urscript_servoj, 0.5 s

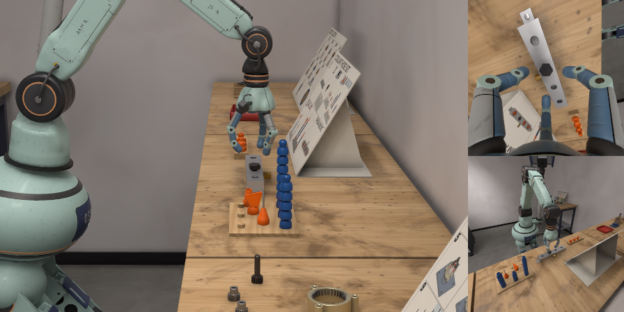R joints 3 19 100 1 52 -132, 469 -20 954, -1 1 -100, -63 78 1, 62, tips 0 -39 147, 34 19 146, -34 20 146. Torso joints 234. Base. Camera 405 -1854 1410, 1 97 -25, 100 -1 0
servoj([0.0444, 0.3265, 1.7437, 0.0153, 0.9150, -2.3045])
rq_move(143)
set_thumb([0.000, -0.039, 0.147])
set_index([0.034, 0.019, 0.146])
set_middle([-0.034, 0.020, 0.146])
set_torso([0.234])
set_base([0.000, 0.000, 0.0000])

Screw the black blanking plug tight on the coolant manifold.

servoj([0.0461, 0.3841, 1.7773, 0.0161, 0.8239, -2.3064])
rq_move(194)
set_thumb([0.000, -0.025, 0.145])
set_index([0.019, 0.011, 0.143])
set_middle([-0.019, 0.011, 0.144])
